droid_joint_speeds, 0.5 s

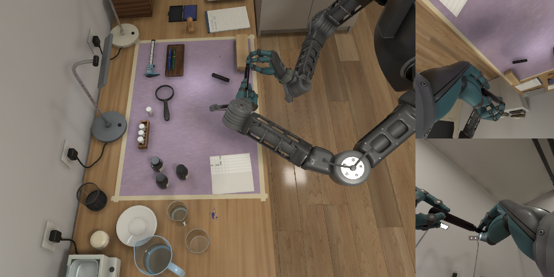R joints 27 14 -68 99 -95 -85 101, 531 -23 254, 98 -19 0, -4 -21 98, 8, tips 16 34 124, 25 55 126, 6 59 124, -10 43 56. L joints 66 41 -62 80 122 -84 125, 551 83 253, -15 -99 -2, 28 -6 96, 15, tips 15 -28 124, 23 -62 125, 6 -56 125, -10 -40 66. Torso joints 375. Base. Camera 624 814 1243, 6 -47 -88, -100 0 -7

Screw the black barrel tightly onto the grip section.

[0.00, 0.00, 0.00, 0.00, 0.00, 0.00, 0.00, 1.00, 0.000, 0.000, 0.000, 0.000, 0.000, 0.000, 0.000, 0.000, 0.000, 0.000, 0.000, 0.000, -0.41, 0.38, 0.22, 0.70, -0.46, 1.09, -1.00, 1.00, 0.000, -0.007, -0.002, 0.000, 0.004, -0.002, 0.000, 0.005, -0.001, 0.000, -0.002, -0.009, 0.000, 0.000, 0.000, 0.000]
